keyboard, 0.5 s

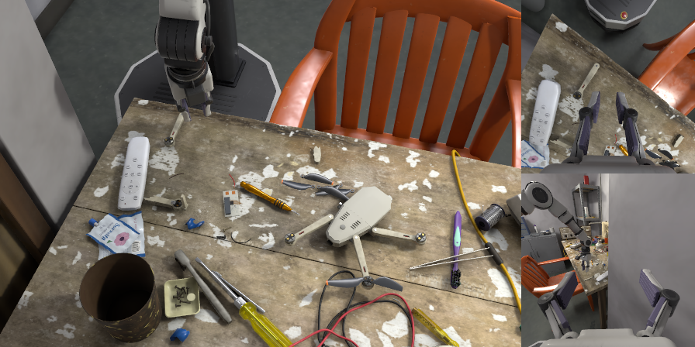R -599 464 952, 68 7 -73, -73 -5 -68, 96. L -157 785 736, -4 98 21, 95 -2 31, 27. Camera 852, -3 80 60, 100 4 0

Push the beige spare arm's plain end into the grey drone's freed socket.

L> a39 f9 w11 i9 e27 j1
